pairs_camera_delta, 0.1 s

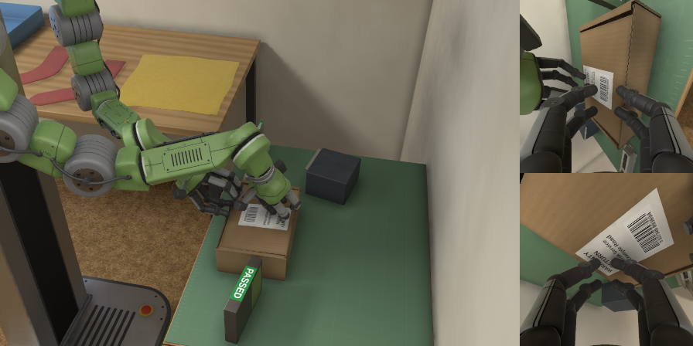R 52 81 1308, 31 54 78, -66 -47 59, 14, tips 18 -15 147, 18 14 146, -18 15 146, -18 -15 147. L -65 69 1313, 77 57 28, -61 54 58, 26, tips 18 21 147, 18 -21 147, -18 -21 146, -18 21 146. Base. Camera 978, 1 -78 -63

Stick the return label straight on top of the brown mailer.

R: position x=-2 y=+9 z=+6 rotation rx=+0.1 ry=-0.2 rz=+0.3 grip=+1 thumb thumb_x=+0 thumb_y=+1 thumb_z=+0 index index_x=+0 index_y=+2 index_z=+2 middle middle_x=+0 middle_y=+0 middle_z=+0 ring ring_x=+0 ring_y=+0 ring_z=+0 | L: position x=+1 y=+0 z=+0 rotation rx=+0.0 ry=+0.0 rz=+0.1 grip=+1 thumb thumb_x=+0 thumb_y=+0 thumb_z=+0 index index_x=+0 index_y=+0 index_z=+0 middle middle_x=+0 middle_y=+0 middle_z=+0 ring ring_x=+0 ring_y=+0 ring_z=+0 | base forward=+0 left=+0 turn_left=+0.0
